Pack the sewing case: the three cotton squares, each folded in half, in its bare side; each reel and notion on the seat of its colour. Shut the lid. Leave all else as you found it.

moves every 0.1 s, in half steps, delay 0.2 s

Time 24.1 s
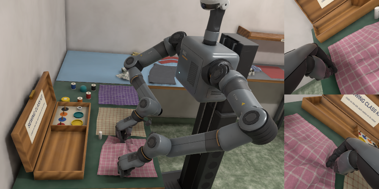C529 R501703491502600493401501488000t512552620i523543621m506545569r487542560e503640585 L506700439501599514599497512000t511452621i523456622m506456569r487459562e601605406

Rt507516493m500500497
Rt507514494i499490494m500500498
Rt504499500i500504500m500499500r500499502
Rt500476504i502525505m500499503r500498506 Lt500503501
Rt503467504i503532505m500497506r500499507
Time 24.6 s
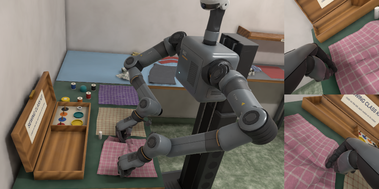C529 R501703491502600493401501488000t512552619i523541620m506547567r486543557e503640585 L506700439501599514599497512000t510454621i523454622m506456569r487459562e601605406

Rt505464504i503532505r500499506
Rt504476501i502520501m500499504r500499504
Ri501509500m500500503
Rt500496500m500500502
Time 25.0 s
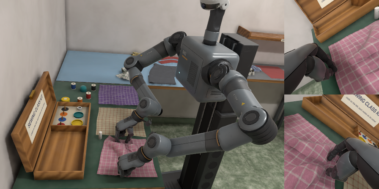C529 R501703491502600493401502488022t516520624i526573625m506544573r487541565e503640585 L506700439501599514599497512000t510454621i523454622m506456569r487459562e601605406

hold
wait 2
Li500498501
R500502500
hold
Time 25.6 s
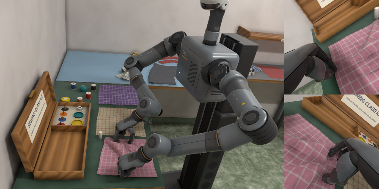C529 R501703491502600493401502488031t517513623i526579625m506544575r487540566e503640585 L506700439501599514599497512000t510455621i524452623m506456569r487459562e601605406

Lt501495498i499505498
Lt503485494i499515493m500500499r500500499
Lt503480491i498520489m500500497r500499497
R500498500 L500498500t503486494i499513493m500500498r500500498
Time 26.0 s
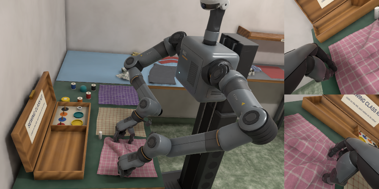C529 R501703491502600493401501488031t517513624i526579625m506544575r487540566e503640585 L506700439501599514599497512000t510453620i523455622m506456569r487459562e601605406

R502492501 L500496503t499503500i501493502m500501501r500500501
R502486504 L499492504497500500500t501526505i503469508m500501504r500501505
R502478507 L501486506494500501500t499534505i503464507r500500506
R501470508502500501500 L501480508494500501500t499532503i503466504m500500505r500501505
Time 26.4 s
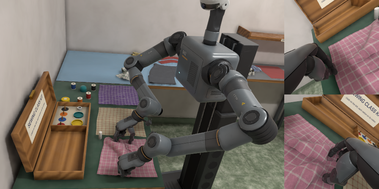C529 R501702491502600493401502488031t517513624i526579625m506544575r487540566e503640585 L506699440501599514599497512000t509454620i523455621m506456569r487459562e601604406

R502464511 L500478510493500500500t502518501m500501504
R502462511 L501476508493500500500t504508500i501492500
R503464510503500500500e491484506 L503478510494500501500t504502500i500499500
R504468508e490484503 L501482508494500501500t503500500
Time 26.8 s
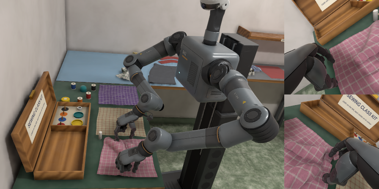C529 R501695493502600494401501488031t517513624i526579625m506544575r487540566e502638587 L507695441501600509599498512029t511485623i526422625m506456575r487460566e602602406

R504478505 L501488506496500499500
R500486503 L499492504t502500500
L499496502
Li500501500
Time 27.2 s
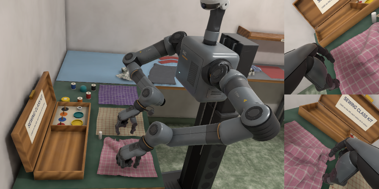C529 R502689494502600495401501488031t517513624i526579625m506544575r487540566e501636588 L507692443501600506599499512029t514485623i526422625m506457575r487460566e602601406

Lt501499500
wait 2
Lt501504501i500495501m500499506
Lt501514501i501486501m500494525
Lt501523500i502477500m500470544
Lt501523498i502478498m500448541
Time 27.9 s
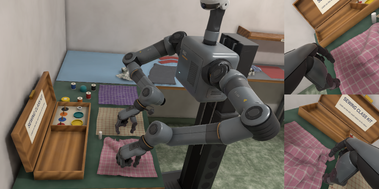C529 R502689494502600495401501488031t517513624i526579625m506544575r487540566e501636588 L507692443501600506599498512032t516487624i527420626m506457579r487460566e602601406

Lt500516497m500448523
Lt500507498i501494498m500463506
Lm500482500
hold
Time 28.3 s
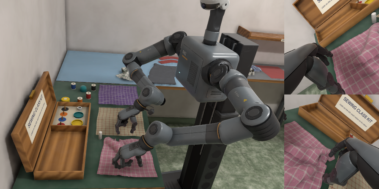C529 R502689494502600495401501488031t517513624i526579625m506544575r487540566e501636588 L507692443501600506599498512094t517511622i529396624m506405625r487460566e602601406

Li500498499
Rt500496500i500506501m500500506
Rt500487501i501514501m500508527
Rt500479500i502522500m500535545
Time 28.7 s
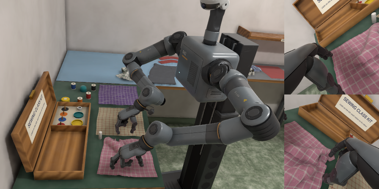C529 R502689494502600495401501488033t517513624i527580625m506544576r487540566e501636588 L507692443501600506599498512096t517513622i529397625m506393625r487460566e602601406

Rt500478498i502520498m500559541
Ri501513497m500547522
Rm500529503
Rm500513499
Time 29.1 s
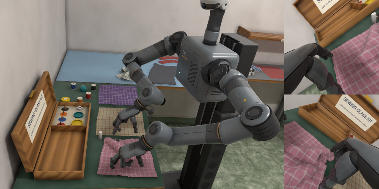C529 R502689494502600495401501488093t516489623i529604624m506594625r487540566e501636588 L507692443501600506599498512096t517513622i529398625m506393625r487460566e602601406

hold
R502500501t500503501i500497501m500494500 Lt500496501i500502500m500504500
Rt500509502i499491501m500488500 L502500501t500491502i499507500m500510500
R504502501500498500500t500511501i499489500m500488500 L500500503497500500500t500490501i499510499m500512500
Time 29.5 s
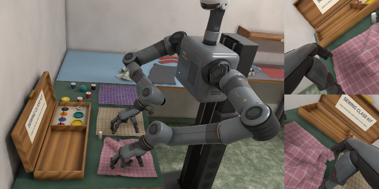C529 R502689494502600495401501488096t516488622i529603624m506604625r487540566e501636588 L507692443501600506599498512096t517512622i529399625m506394625r487460566e602601406

R510502500t500511501i499490499m500488500 L500502503t500488501i499507499m500512500
R516504499501498498500t500511500i499492499m500488500 L501504506500502500500t500489500i499507499m500512500
R518506499501496498500t500511500i499489500m500488500 L502506504498504499500t500489500i499510500m500512500
R520506500501496498500t500511500i499487500m500488500 L502508504t500489500i499511500m500512500
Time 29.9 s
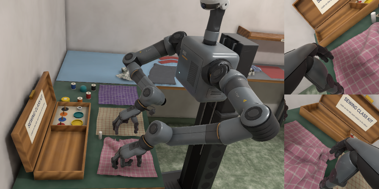C529 R504690494502600495401502487071t517501624i527590625m506587625r487540566e501637587 L507692443501600505599499511072t517498624i528410625m506409625r487460566e602601406

R522506501501496498500t500511500i499488500m500488500 L501508506497502500500t500489500i499511500m500512500
R523506500502496497500t500510500i499488500m500488500 L501508508497502500500t500490500i499512500m500512500
R524508501502496497500t500510500i499488500m500489500 L502508507497504500500t500491500i500505500m500505500
R524510501501496498500t500509500i500495500m500495500 L501508506t500491500i499506500m500505500
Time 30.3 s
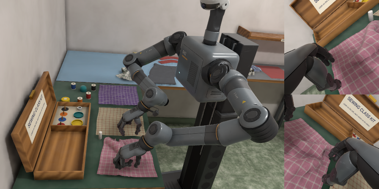C529 R509691495504600497401504484042t517515624i526575625m506572625r487540566e502638587 L507694444501600503600499509044t517485624i526424625m506424625r487460566e601603406

R526510499501496498500t500510500i499494500m500496500 L501508506500502500500t500498499
R523508500502496497500t500502499i500497499m500497499e500502490 L501508506500502500500t500501500i500501500m500501500
R520508500t500501500i500499500m500499500 L502508504497502500500t500500499i500501500m500501500
R517510500501498498500t500504500i500499500 L500506503t501490499i500505499m500504499r500499499
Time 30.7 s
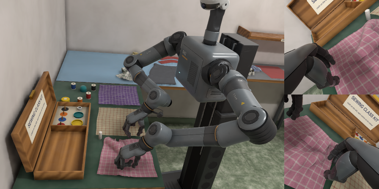C529 R514693495506600498402505481024t517525624i525566625m506565624r487540566e503639585 L507696445501600502600499507034t517479623i526429625m506429625r487460566e601605406

R516510499501498498500t501510498i500496499m500496499r500500499 L500506503t500497500i500501500m500502500r500499500
R513510500501498498500t500501500i500499500m500499500r500501500 L502508501t500494499i500504499m500503499
R509510502t500503500i500499500m500499500 L502508501t499503500i500498500m500499500r500500501
R509510502501500498500t501509498i500496499m500497499r500500499 L500508500
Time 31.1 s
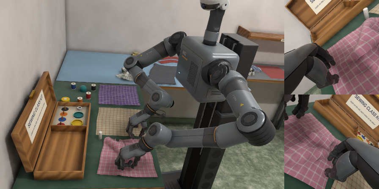C529 R517695495507600499402507480016t517530623i525564624m506563624r487540566e503641584 L508697446501600501600499507026t517474623i525432624m506431624r487459566e600606406

R509510502t500500501i500501500m500502500r500500501 L500508500498500499500t500503501
R507512500503500500500t500497501 L500510500
R506512502t499494501m500503501r500500501 L500508500
R506512502 L502508501499500502500
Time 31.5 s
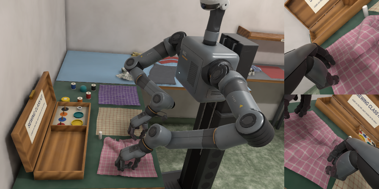C529 R519698495508600500402508480016t517531623i525564624m506564624r487540567e504642584 L508699446501600500600499507030t517477623i526430624m506430624r487459567e600608406

R504512501501500498500 L502508501
R504512501 L502508501
R504510501 L500506500
R503508500 L500504500
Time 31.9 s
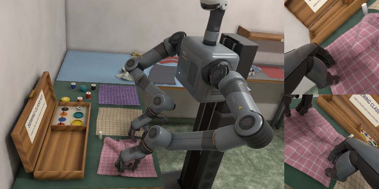C529 R520701495508600502402508480020t517528623i525565624m506565625r487540567e505643583 L508701446501600500600499507030t517477624i526430624m506430624r487459567e600609406

R503506500 L499502502
L499502502498500499500
hold
hold
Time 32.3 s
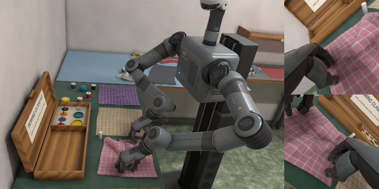C529 R521702495508600501402508480020t517528623i525565624m506565625r487540567e506644583 L508702446501600499600499507030t517477624i526430624m506430624r487459567e599610406

R500502500
R500504500 L500502500
R500506500 L500506500
R500506500 L500508500
R500506500 L500506500
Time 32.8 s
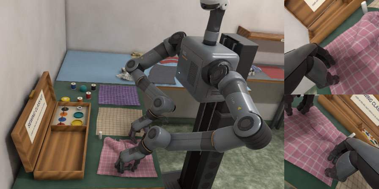C529 R521702495508600501402508480020t517528623i525565624m506565625r487540567e506644583 L508702446501600499600499507030t517477624i526430624m506430624r487459567e599611407

R500506500 L502506501
R502506501 L502508501
R502506501
Ri500500501 Li500499501
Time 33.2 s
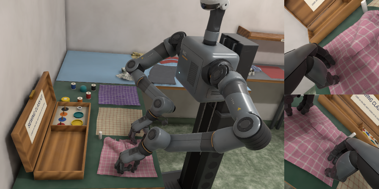C529 R521703495508600501402508480020t517528623i525565624m506565624r487540567e506644583 L508703446501600499600499507030t517477624i526430624m506430624r487459567e599611407

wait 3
L503506500i500498501
Ri500501500
Li500498500
hold
Ri500501501 Li500497500
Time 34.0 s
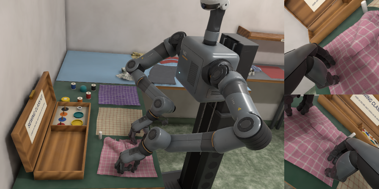C529 R521703495508600501402508480020t517528623i525565624m506565624r487540567e506644583 L508703446500600499600500507030t517477624i526430624m506430624r487459567e599611407

Lt500496500i500504500m500503500
R503506502 Lt500495500m500504500
R506508502i500502500 Lt500495500
R510508503 Lt500496500i499506500m500504501
R515508504 L503508500t500496500m500504501
R518508503i500499500 Lt500496500i500501500m500505500
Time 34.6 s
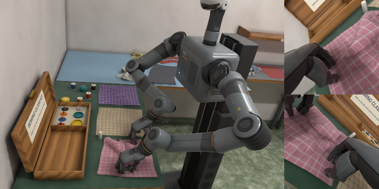C529 R521703495507600501402507480021t517528623i525566625m506565625r487540567e506644583 L507703446500600499600500507022t517472624i525432625m506434624r487459567e599611407

R520508503i500496500 Lt500496500m500506500
R525508504i499493499 Lt500496500m500506500
R525508504i499491498 Lt500496500m500505500
R525508504i499489498 Lt500496500m500506500
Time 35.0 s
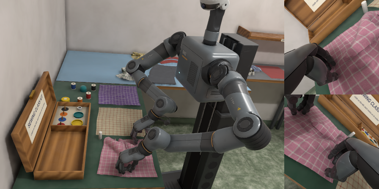C529 R524703496507600501402507480024t517528623i526573626m506565625r487540567e507645583 L507703446500600499600500507014t517467624i525433625m506440625r487459567e599611407

R525508504i499490498 Lt500496500m500506500
R522506504i499491498 Lt500496500m500506500
R519506504 Lt500496500m500506500
R518506503 Lt500495500
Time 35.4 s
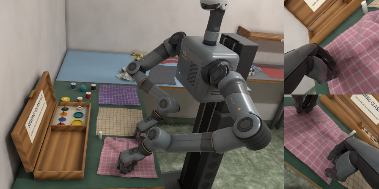C529 R528703496507600501402507480021t517528623i525566625m506565625r487540567e508647582 L507703446500600499600500507006t517463624i525432625m506447625r487459567e599611407

R516506502i500501500 Lt500495500
R513508502i500504501m500497500 Lt500495500m500502499
R513508502i500505501 Li500502500m500503499
Rm500496500 Lt500492497i500506499m500506497r500500499
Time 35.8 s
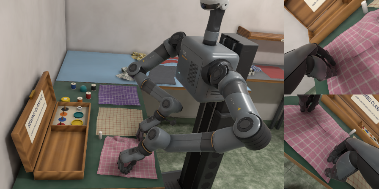C529 R530703497507600501402507480020t517528623i525561623m506568625r487540567e509648582 L507703446500600499600500507001t517459624i525433625m506450626r487459567e599611407

Rm500495499 Lt501486494i499509498m500509496r500500497
Rm500494499 Lt502483493i499511497m500510495
Lt501486494m500510495r500500497
Rm500494499 Li500504499r500500497
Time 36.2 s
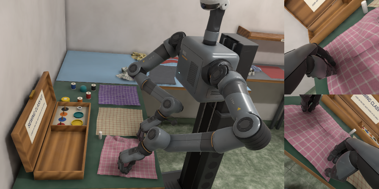C529 R531703497507600501402507480021t517528623i525565624m506568625r487540567e509648581 L507703446500600499600500507000t518452622i525439624m506451625r487459565e599611407

Lr500500497
R504506501m500498500 Lr500500497
R503502500m500502500 Lt500491496r500500497
R502496501i500499501m500503501 L503504500501500498500
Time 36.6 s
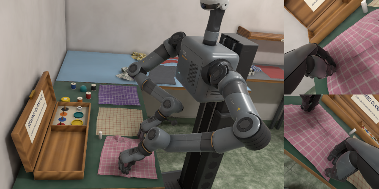C529 R531703497507600501402507480019t517528623i525566624m506562624r487540567e509648582 L507703446501600499600499507000t519450621i525439624m506454624r487459561e599611407

R500488500501500498500 L504500501r500499497
R496482499i500499500 L506496499
R496482499500502500500m500501500 L503492500
R493484500t500497500i500503499m500504500 L500492500r500499499
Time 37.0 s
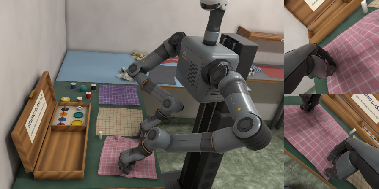C529 R531701497508600502402508480020t517528623i525565625m506564625r487540567e509648582 L508703446501600500600499507000t519450621i525439624m506455624r487459558e600611407

R488488499502502501500t500492500i501509500m500509500 L500494500502500501500
R484492498502504501500t500487500i501514500m500514500 L500496500
R477494498t500483500i502517500m500516500 Lr500499500
R470494497499506502500t500482500i502517500m500517500e490488503 L500498500t499496498i500503499m500500498r500499499
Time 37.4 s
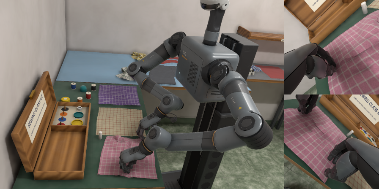C529 R529698497508600502402508481030t517524623i526570625m506571625r487540567e509647581 L508702446501600500600499507000t519450621i525439624m506455624r486458557e600610406

R464494498499506504500 Lt499504501i500499500m500496500r500499498
R461494496499506504500 Lr500500501
R459496494500506503500 Lr500501503
R459496494500506503500 Lr500502504
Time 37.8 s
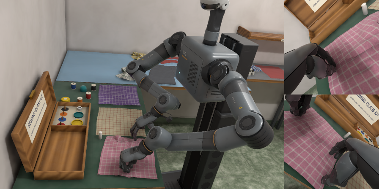C529 R523697496506600501401506485068t517505624i527589625m506589625r487540567e507645582 L508701446501600500600499507000t519451621i525438624m506453623r486457555e600609406

R460496497499506504500 Lr500501503
R462496497499506504500 Lr500501502
R467496498499506504500e493488500
R472496497 Lr500500501
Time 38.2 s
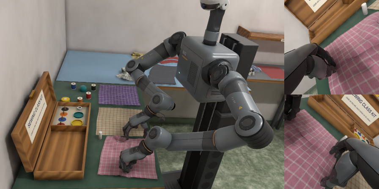C529 R514696495504600501401504490070t517503623i527590625m506590625r487540567e506644583 L508701446501600500600499507000t519451622i525438624m506452623r487458559e600609406

R481498498499502502500 Lm500498501r500500501
R488500499
R496500499500502500500
hold
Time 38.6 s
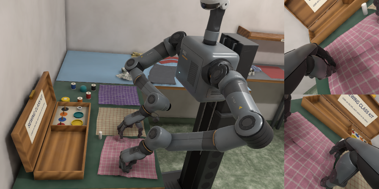C529 R508696494502600500400502492070t517503623i527590625m506590625r487540567e505642583 L508701446501600500600499507000t519451622i525438624m506452623r487459561e600609406

R500500500
hold
hold
Rt500501500i500499500m500499500
R502500501497500500500t500502500 L500500500501500498500t499508502i500498501m500494502r500500501
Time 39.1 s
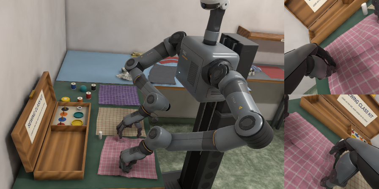C529 R508696494502600501400502493070t517503623i527590625m506590625r487540567e505642583 L508701446501600500600499507000t519451622i525438624m506452623r487459561e600609406

R502502501t500506500i500498500m500498500r500500499 L502498501503500500500t498522503i501489501m500483503r500501503
R502504501494500501500t500503500i500498500m500498500r500499500 L502496501506502499500t498536502i502481501m500472503r500501505
R502504504490500500500t500503500r500499500 L503494500507502500500t499534500i502481500m500473500r500501505
R504504505490500500500t501509500i500495500m500495499r500500498 L501492498507502500500m500478499
R502504504490500500500t500502500i500499500m500499500r500501500 L503492500508502499500t500510499m500488498r500500501
